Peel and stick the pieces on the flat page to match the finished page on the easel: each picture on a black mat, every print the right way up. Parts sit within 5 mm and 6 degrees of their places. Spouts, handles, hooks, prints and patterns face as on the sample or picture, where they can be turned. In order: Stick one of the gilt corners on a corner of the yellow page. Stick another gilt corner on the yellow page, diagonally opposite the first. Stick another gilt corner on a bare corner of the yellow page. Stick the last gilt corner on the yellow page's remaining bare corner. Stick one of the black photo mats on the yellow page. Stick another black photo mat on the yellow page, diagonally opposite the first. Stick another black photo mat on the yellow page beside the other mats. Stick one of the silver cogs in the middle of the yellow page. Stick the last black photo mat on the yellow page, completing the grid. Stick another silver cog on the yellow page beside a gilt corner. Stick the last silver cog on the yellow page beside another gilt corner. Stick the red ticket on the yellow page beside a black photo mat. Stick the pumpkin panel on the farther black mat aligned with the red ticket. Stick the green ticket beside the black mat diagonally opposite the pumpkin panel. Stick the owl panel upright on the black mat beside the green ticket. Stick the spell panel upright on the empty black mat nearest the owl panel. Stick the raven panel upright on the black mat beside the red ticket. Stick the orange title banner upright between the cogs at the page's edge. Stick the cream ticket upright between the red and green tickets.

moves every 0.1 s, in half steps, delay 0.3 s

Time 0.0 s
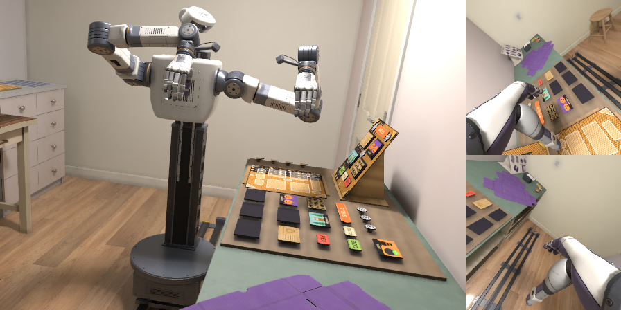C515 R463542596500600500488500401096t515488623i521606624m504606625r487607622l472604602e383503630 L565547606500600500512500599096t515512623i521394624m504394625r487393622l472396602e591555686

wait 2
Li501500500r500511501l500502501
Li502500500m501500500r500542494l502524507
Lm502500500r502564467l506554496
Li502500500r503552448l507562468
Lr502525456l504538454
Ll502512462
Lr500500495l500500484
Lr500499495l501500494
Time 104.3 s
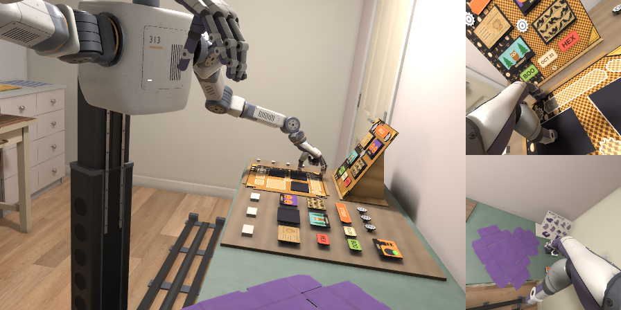C515 R494507421500600500583500444096t515488623i521606624m504606625r487607622l472604602e403489402 L596618656505600499401505511068t515495624i524412625m506412625r491460566l479461559e493549648

L466476405499500506500t500498500i500504500m500503500
L463488392499500506500t500502500i500500501
L469496383501500504500t501492499i499503500m500505499r500500499l500500499
L478500379t500497500i500501500m500501500r499500500l501500500
L493500375t500491499i500506499m500504499r500499499l500500499
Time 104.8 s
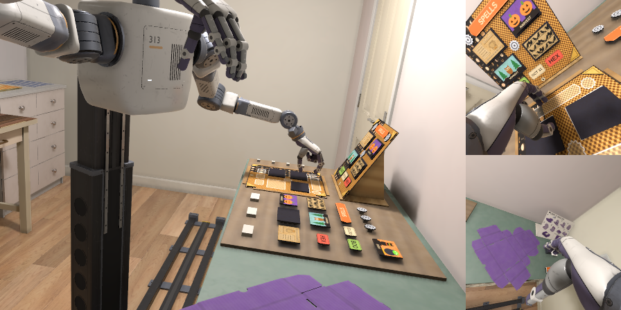C515 R494507421500600500583500444096t515488623i521606624m504606625r487607622l472604602e403489402 L590610640502600500401502511045t515484624i524425625m506424625r491460566l479461559e486547650

L506500375498502501500t500501501i501500500m500498501r500500501l500500501
L523500377i500499500
L535502381
L547500384t500502500m500499500
L554500386
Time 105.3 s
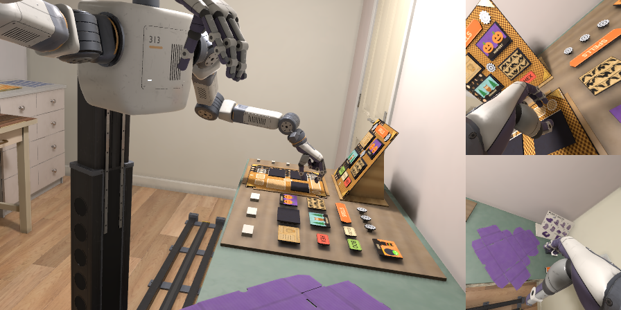C515 R494507421500600500583500444096t515488623i521606624m504606625r487607622l472604602e403489402 L587610610500600500401500511037t515478624i524427625m506427625r490460566l478461559e485555644

L561500391
L566500395
L571500398500502500500
L575500400
L573500407
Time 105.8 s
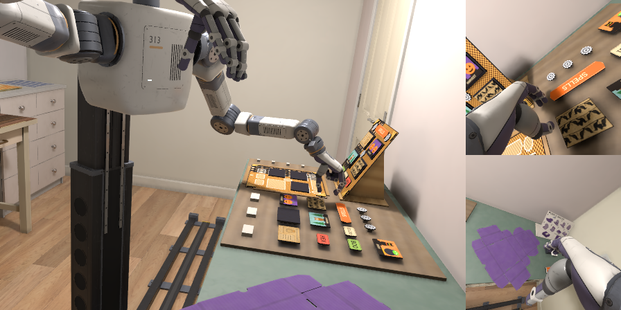C515 R494507421500600500583500444096t515488623i521606624m504606625r487607622l472604602e403489402 L599610583500600500401500511041t515481625i524425625m506425625r490460566l478461560e502565630

L569500415
L557506429
L546512445
L532514463
L520512477
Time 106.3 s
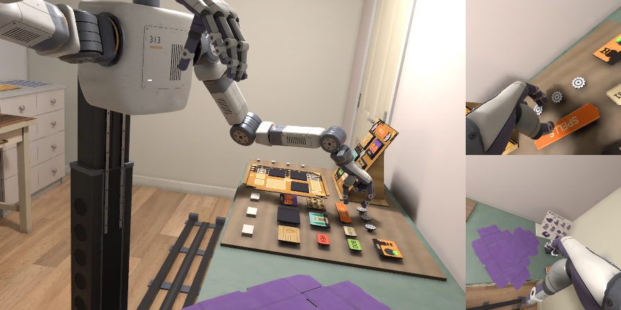C515 R494507421500600500583500444096t515488623i521606624m504606625r487607622l472604602e403489402 L616611560499600500401499512041t515481625i524425625m506425625r490460566l478461560e521568609

L509508488
L502504496
hold
hold
hold
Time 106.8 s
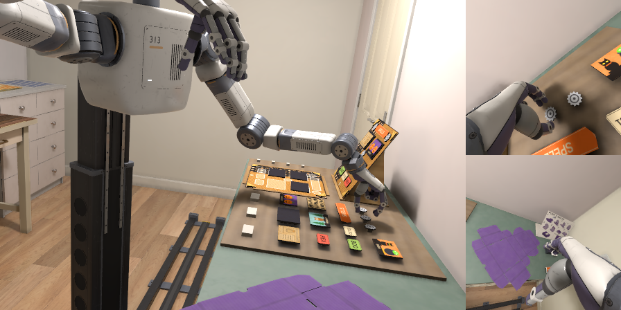C515 R494507421500600500583500444096t515488623i521606624m504606625r487607622l472604602e403489402 L622613552500600500401500512041t515481625i524425625m506425625r490460566l478461560e527568599

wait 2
L500508500
L498516501500500497500t500498500m500501500
L497524500t500497500r500500499l501500499
L499522498t500499500r500499500l501500500
L500518500t500498500i500501500m500501500r500500499l500500499
L500512500t499500500i500502500r500500501l500500501
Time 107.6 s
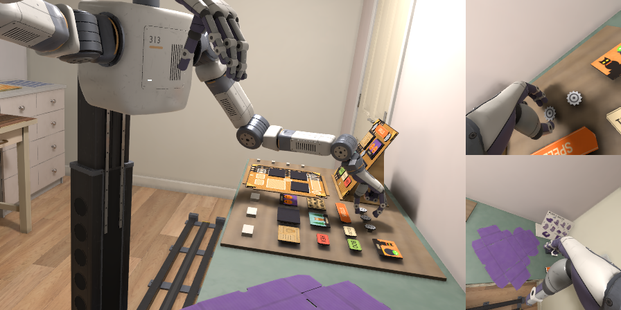C515 R494507421500600500583500444096t515488623i521606624m504606625r487607622l472604602e403489402 L622615553500600500401500512041t515481625i524425625m506425625r490460566l478461560e527569599

hold
hold
hold
Lt501498500m500501500r500500499l500500499
hold
